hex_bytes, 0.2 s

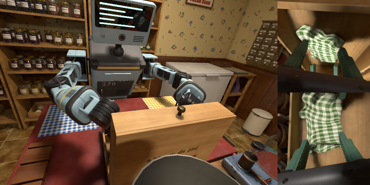R 17 419 381, 45 85 27, 52 0 -85, 57. L 117 422 415, -52 85 -7, 12 -1 -99, 59. Base. Camera 468, 5 45 89, 99 -11 0

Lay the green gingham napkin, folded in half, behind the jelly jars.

7CB7FF8548057F27F27A5833802855818803802763800800800
